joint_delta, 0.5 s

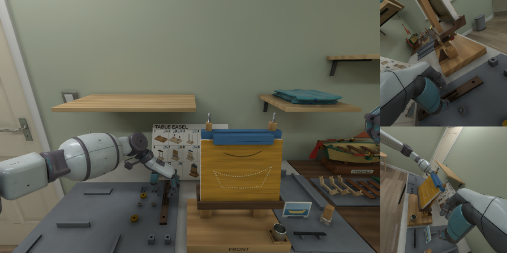R joints 87 77 -24 92 116 -87 -38, 646 -511 1206, 11 17 -98, 55 81 21, 34, tips 21 31 153, 33 85 154, 9 86 154. L joints 114 32 -95 66 122 -62 -65, 864 111 855, -1 1 -100, -4 100 1, 26, tips 21 -35 153, 33 -81 155, 9 -81 155. Torso joints 398. Base. Head 0 20. Camera 242 0 1389, 94 0 -34, 0 -100 0

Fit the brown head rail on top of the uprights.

R500500500500500500500499t500500500i500499500 L487496504492495503493501t500499500i500501500m500501500 B500500500 E499500
